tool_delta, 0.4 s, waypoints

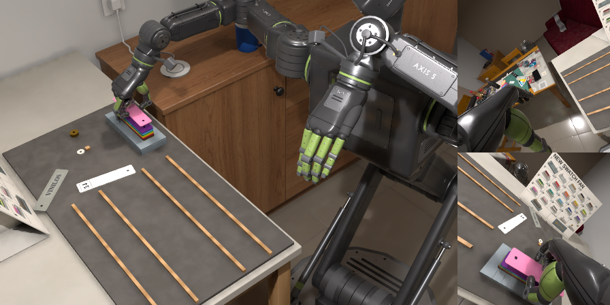R -316 1024 1363, -1 100 2, -81 1 -59, 19, tips 17 22 107, 17 68 108, 6 45 63, -10 43 56, -22 42 50. L 127 755 857, 0 100 0, 67 0 74, 96, tips 15 12 123, 21 -106 124, 4 -106 125, -13 -107 122, -28 -104 102. Base. Camera 1945, -4 65 76, 100 6 0

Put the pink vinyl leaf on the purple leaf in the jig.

R501499510500500500485t500505498i501493497m500500500r500500500l501499501 L500500500 B500500500
